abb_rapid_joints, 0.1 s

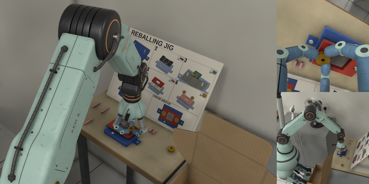R joints 2 37 94 0 40 -66, 514 -20 839, 0 -1 -100, 44 90 0, 18, tips 0 -17 131, 16 2 131, -13 13 131. Torso joints 255. Camera -254 -265 1608, 77 23 -59, 31 -95 4
MoveAbsJ [1.9,37.0,94.4,0.0,39.7,-65.9], vmax, fine, tool0;
g_MoveTo 18.4;
Set_thumb [0.0,-16.8,131.1];
Set_index [16.5,2.1,130.8];
Set_middle [-12.5,13.3,131.1];
Set_torso [254.7];

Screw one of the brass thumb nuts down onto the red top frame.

MoveAbsJ [2.0,37.1,94.1,0.0,40.0,-50.6], vmax, fine, tool0;
g_MoveTo 3.9;
Set_thumb [0.0,-10.7,127.5];
Set_index [0.2,8.6,123.8];
Set_middle [-7.7,-4.4,123.0];
